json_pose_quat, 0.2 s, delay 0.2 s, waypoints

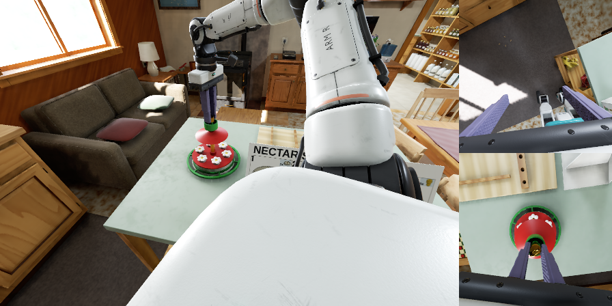R 443 -550 218, 0 0 -100, 1 100 0, 25. L 464 177 409, 0 0 -100, 0 -100 0, 128. Base. Head -62 40. Camera 110 -75 527, 36 -68 -64, -88 -47 0
{"right": {"position": [0.443, -0.550, 0.218], "rotation": [0.001, 0.003, 1.000, 0.001], "gripper": 0.025}, "left": {"position": [0.464, 0.177, 0.409], "rotation": [0.000, 1.000, 0.000, 0.000], "gripper": 0.128}, "base": [0.000, 0.000, 0.000], "head": [-1.082, 0.697]}

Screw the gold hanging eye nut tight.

{"right": {"position": [0.442, -0.550, 0.217], "rotation": [0.001, -0.005, 1.000, 0.001], "gripper": 0.037}, "head": [-1.081, 0.697]}
